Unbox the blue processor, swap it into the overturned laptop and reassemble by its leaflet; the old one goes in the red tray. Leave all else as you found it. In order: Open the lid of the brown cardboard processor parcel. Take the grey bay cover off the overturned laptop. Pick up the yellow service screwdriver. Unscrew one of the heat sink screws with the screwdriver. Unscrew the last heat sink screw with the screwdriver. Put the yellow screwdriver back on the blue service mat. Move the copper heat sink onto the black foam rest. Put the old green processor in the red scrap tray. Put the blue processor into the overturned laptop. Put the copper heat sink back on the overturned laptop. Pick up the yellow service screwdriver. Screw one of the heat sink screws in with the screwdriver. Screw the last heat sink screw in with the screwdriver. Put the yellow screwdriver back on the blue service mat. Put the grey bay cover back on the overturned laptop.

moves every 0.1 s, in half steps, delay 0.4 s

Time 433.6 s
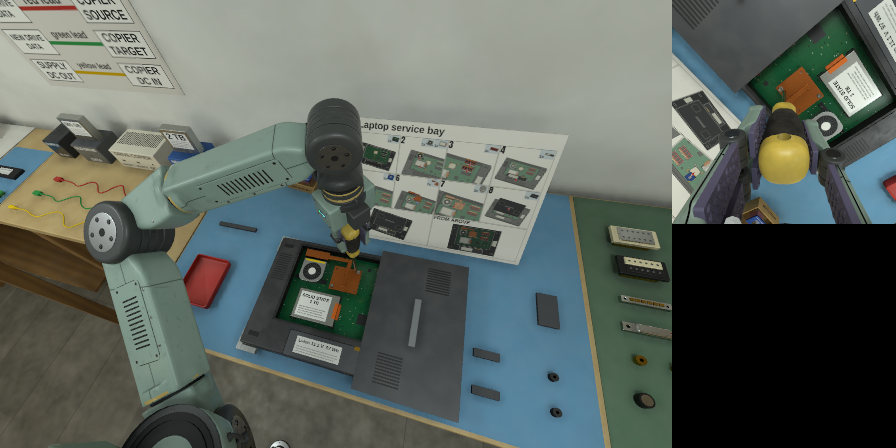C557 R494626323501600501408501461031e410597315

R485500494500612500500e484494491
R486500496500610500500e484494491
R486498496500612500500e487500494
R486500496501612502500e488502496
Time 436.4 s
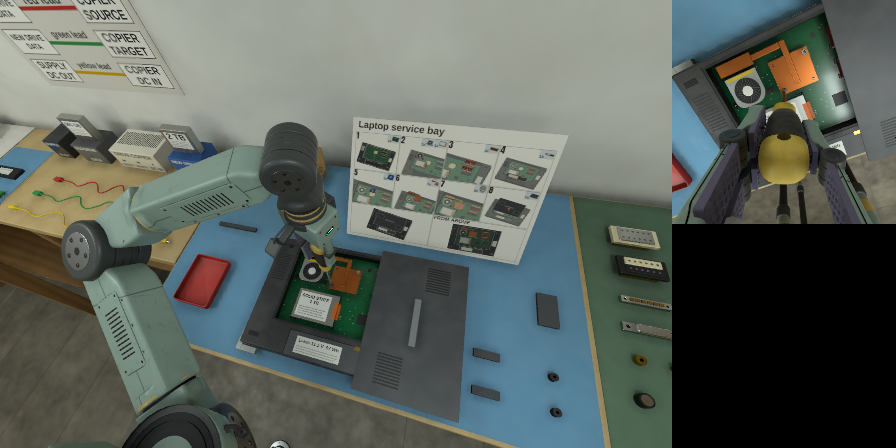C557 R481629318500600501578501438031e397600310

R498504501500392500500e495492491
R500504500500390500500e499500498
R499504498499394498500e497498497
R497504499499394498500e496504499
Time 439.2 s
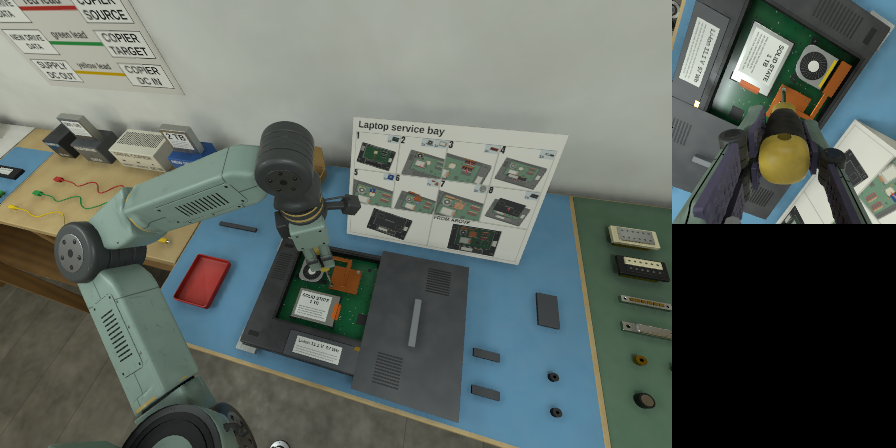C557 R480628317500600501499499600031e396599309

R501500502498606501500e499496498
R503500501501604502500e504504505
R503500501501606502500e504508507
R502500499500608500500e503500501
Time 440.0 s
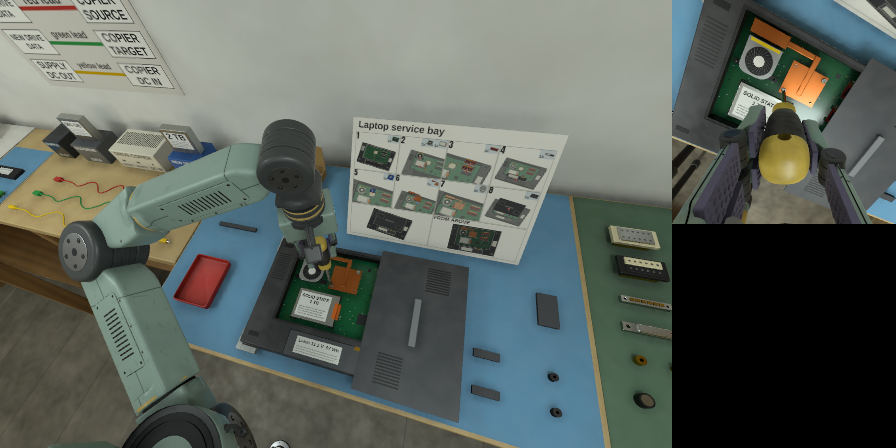C557 R480628318500600500600500499031e397599309

R500508500500522500500e498502501
R500508500
R500508500500492500500
R500506500500452500500
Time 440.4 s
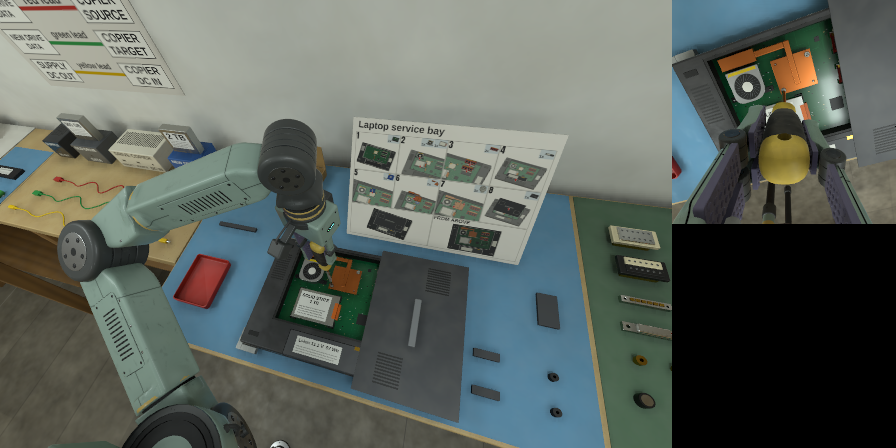C557 R481628318500600501578500438031e397599310

R498506501500408500500e489468474
R498506501499386498500
R498506501499384498500e492472475
R498506501499382498500e495486487
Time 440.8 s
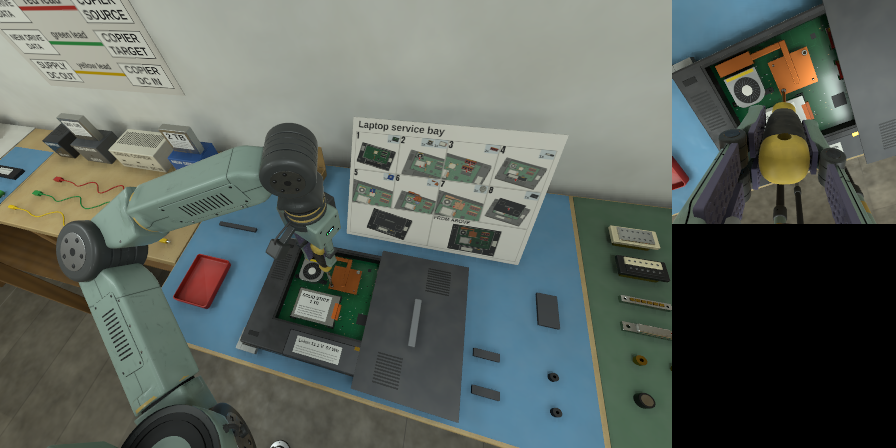C557 R481629318500600501585501447031e396598308

R497506499499384498500e496496495
R497506499499380498500e495500498
R499506498499380498500e498502501
R499506498497380499500e500502500
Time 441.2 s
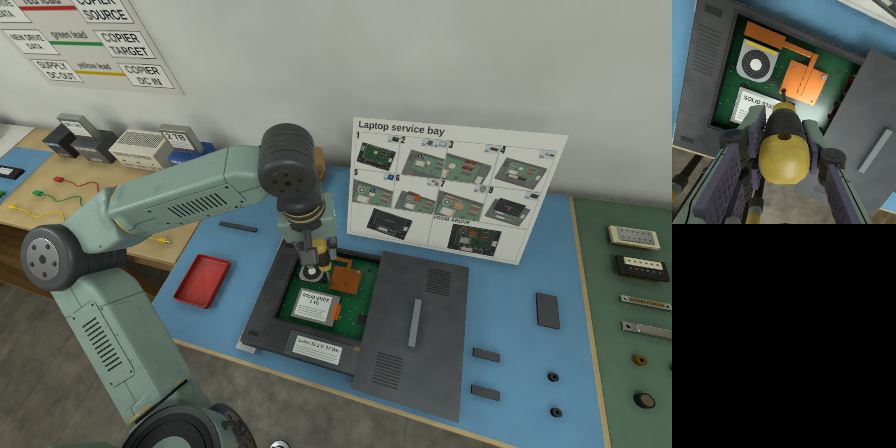C557 R480629318500600501596500528031e394591303

R501506497497382499500e498504501
R501506497499382498500e499506503
R501506497499382498500e499506503
R502506499499384498500e499506503
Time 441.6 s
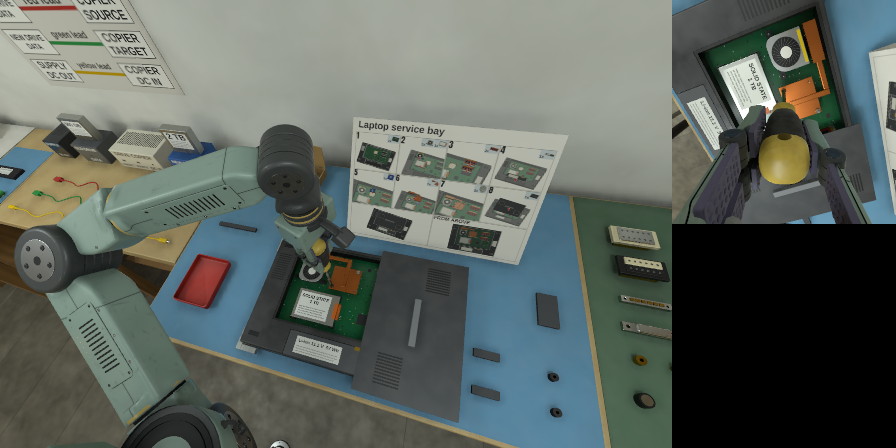C557 R480629317500600501540499592031e394590302

R502506499499382498500e499504503
R504506499499380498500e497498497
R504506499499380498500e497500499
R504506499499380498500e499504503
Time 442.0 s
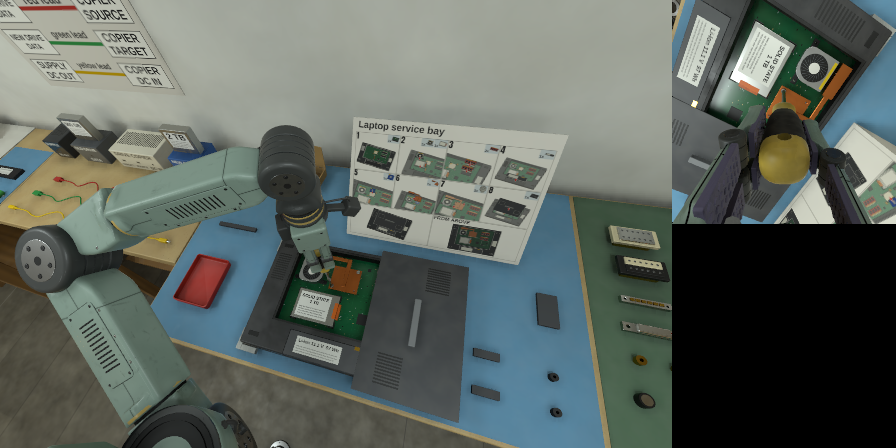C557 R480629317499600501457499590031e394591303

R503506501499384498500e498510507
R503506501501384497500e498512507
R503506501501380497500e497502499
R503506501501382497500e499496496
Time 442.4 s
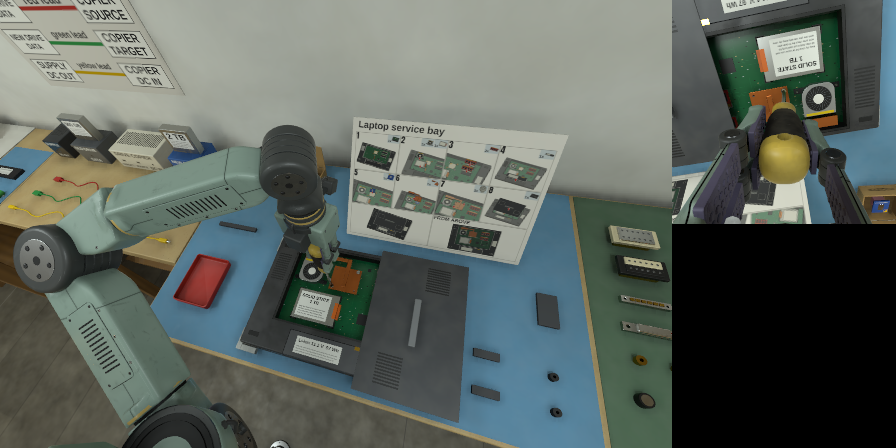C557 R480629317499600501403499524031e394590302

R503506503499390498500e496504501
R503506503499428498500e499506504
R501506502499474498500
hold
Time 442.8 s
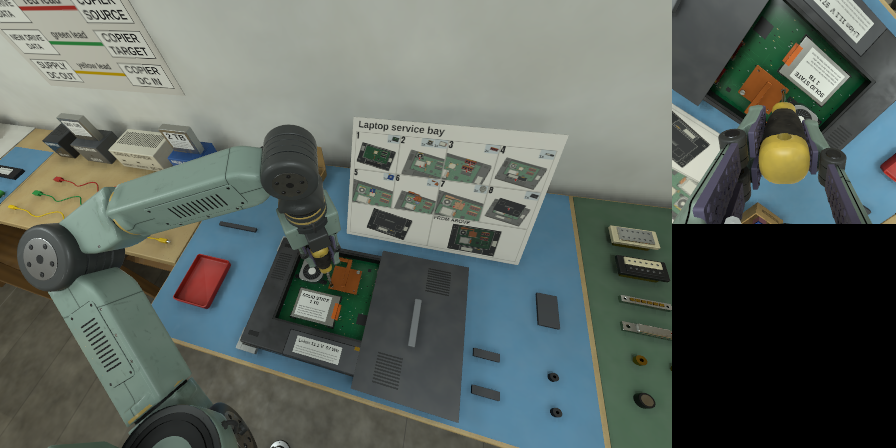C557 R481629317500600501418500443031e395590303

R500506500502498499500
hold
hold
R501498502
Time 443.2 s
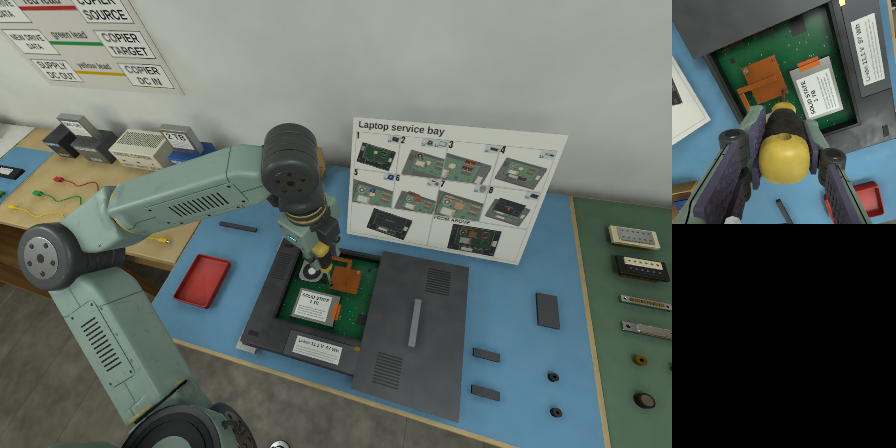C557 R481629317500600500439500420031e395590303

R501492502499506498500
R500490500500548500500
R499494498500592500500
R497500499500612500500
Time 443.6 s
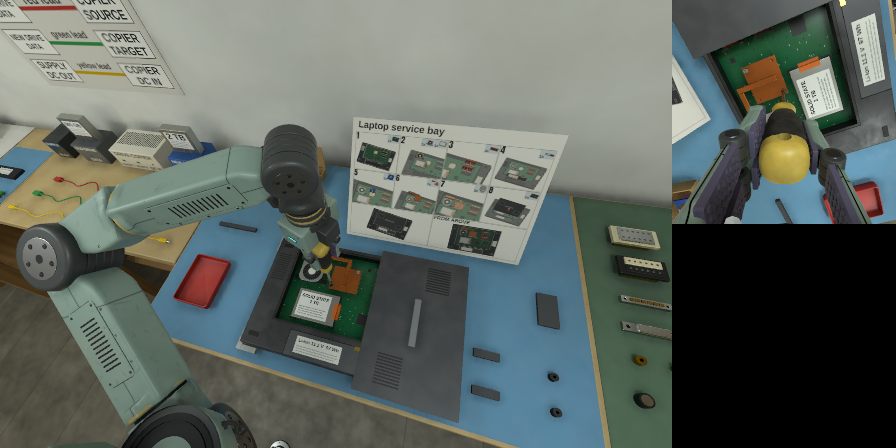C557 R481629317500600501440500420031e395590303

R498502501500616500500e507530521
R498500501501614502500e501506504
R497498499501618502500e499498498
R497500499500618500500e497498497
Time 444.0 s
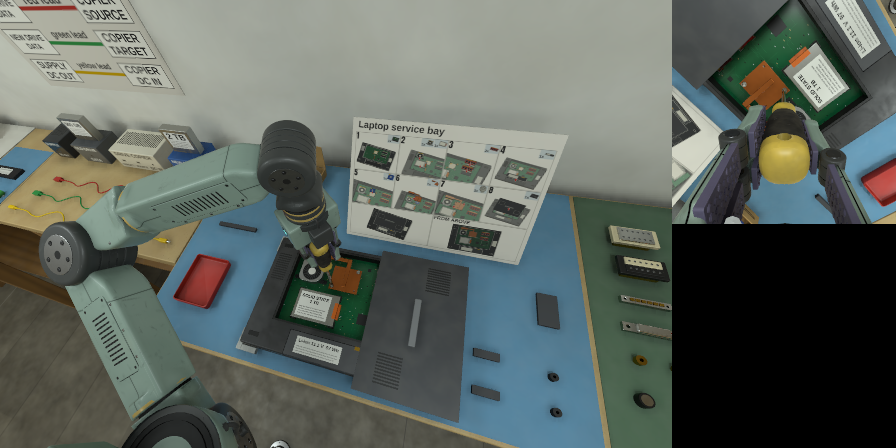C557 R481627317501600500406501465031e396598309

R498500501500616500500e496494495
R498500501500616500500e496494495
R499500503500616500500e501504502
R499500503500616500500e501506504
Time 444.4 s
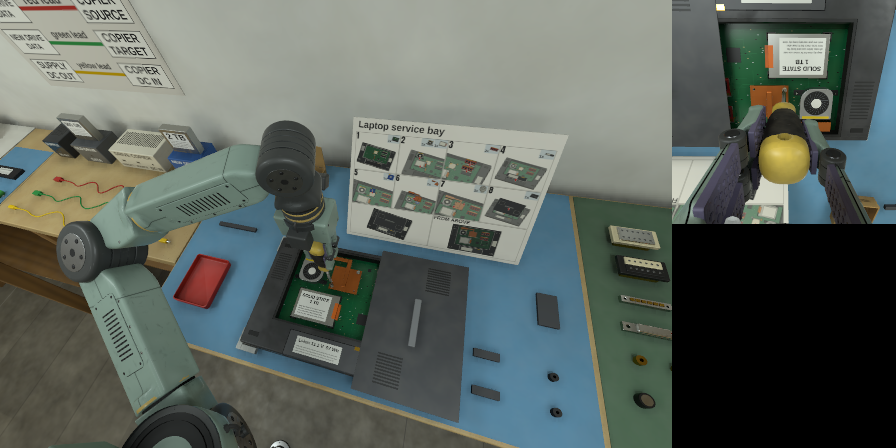C557 R480628317500600500412500548031e396599309

R501500502501618502500e500498500
R501498502501618502500e498492494
R501498502500618500500e500502500
R501500502500616500500e501506504
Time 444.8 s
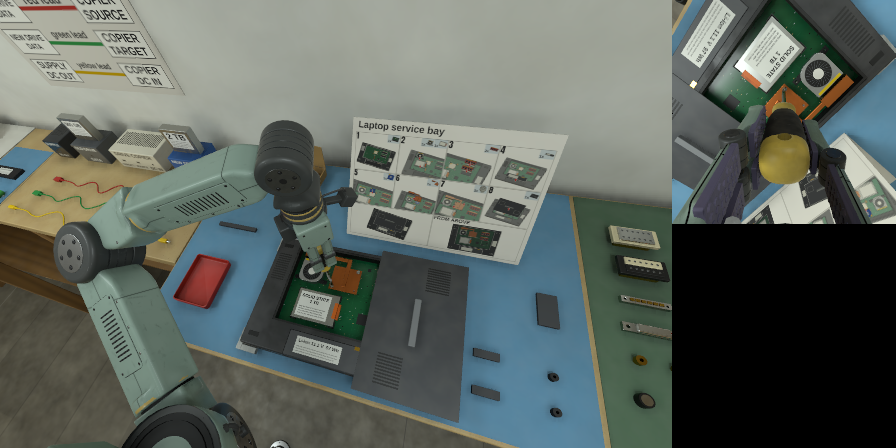C557 R480628317500600500478500598031e396599309

R501500502500618500500e501502502
R503500501500618500500e500498500
R503500501500618500500e499496498
R502500499501616502500e504504505
